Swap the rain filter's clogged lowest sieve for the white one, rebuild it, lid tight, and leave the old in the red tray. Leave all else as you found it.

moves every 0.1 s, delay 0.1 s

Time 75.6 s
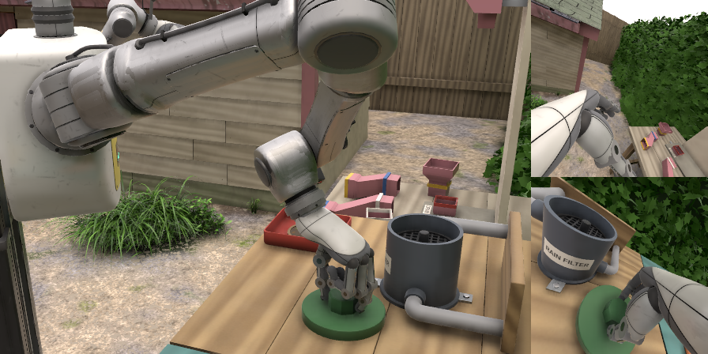C522 R529634449500600500578500438027t513519634i517577635m507547579r489544570e519523406 L457570653576557468466492406104t509510633i525388635m507387635r489387631e354608628

R499486499500498500500t503535490i505466488r500500497
R499471499500494500500t503537489i504464487m500500497r500500497
R499456499500489499500t503537489i502464486m500500497r500500497
R499446499500484500500t504537489m500500497r500500497e460466464
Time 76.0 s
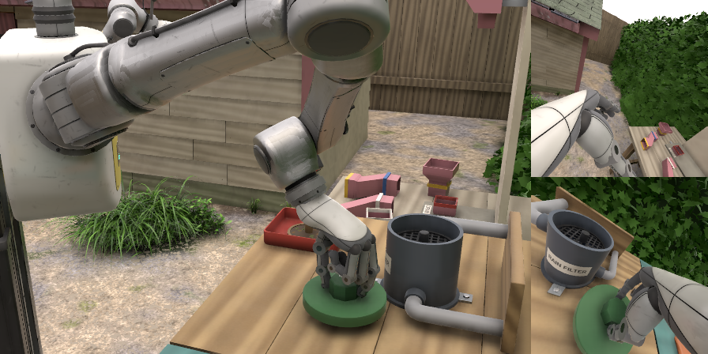C522 R529620449500600500585500447026t514520634i522576636m507547574r489544566e512515400 L457570653576557468466492406104t509510633i525388635m507387635r489387631e354608628

R499442500500481500500t504537488m500500497r500501497e453477452
R500443500500481500500t505537488m500500497r500501497e452493447
R506449502500481500500t505537488m500500497r500501497e459500456
R515458507501480500500t505537489m500500497r500501498e469501470
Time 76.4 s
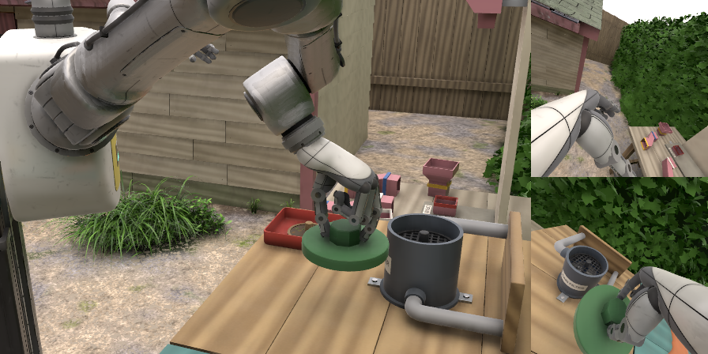C522 R529600449500600500595500469026t514520634i521576636m507547571r489545562e493509381 L456570653576557468466492406104t509510633i525388635m507387635r489387631e354608628

R530474516501480500500t506537489m500501497e490499492
R542489524500481500500t506537489r500502499
R549497528500481500500
R549501528500480500500
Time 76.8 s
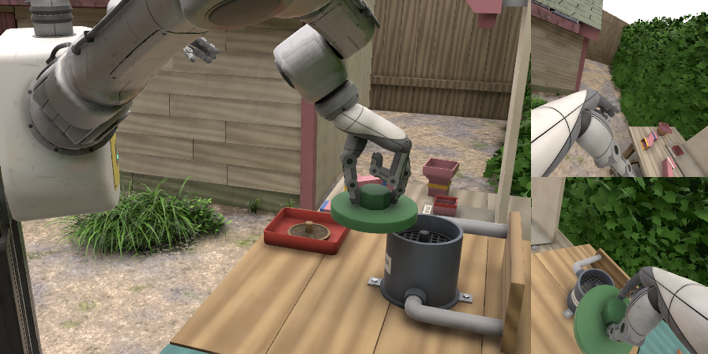C522 R545593458499600499600501497026t514520634i521576636m507548568r489547560e494509382 L457570653576557468466492406104t509510633i525388635m507387635r489387631e354608628

R546505525501480499500e521503520
R539510522501481499500e520505519
R525517514501485499500e517509514
R512520506501489499500
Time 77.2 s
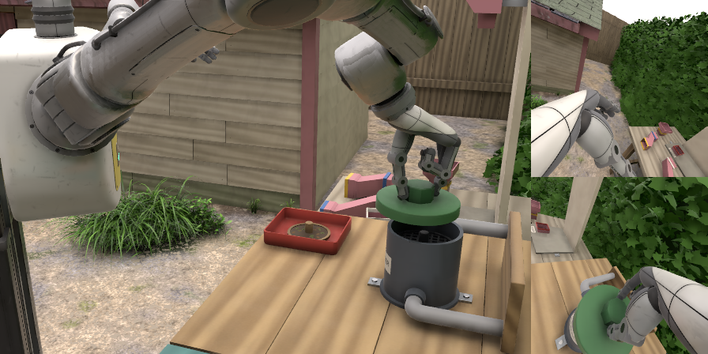C522 R562597467499600499597501524026t514520634i521576636m507548568r489547560e502510389 L457570653576557468466492406104t509510633i525388635m507387635r489387631e354608628

R503515501501494499500t508537488
R500507499t508537488
Rt509537488
R499500500501500500500t509537488
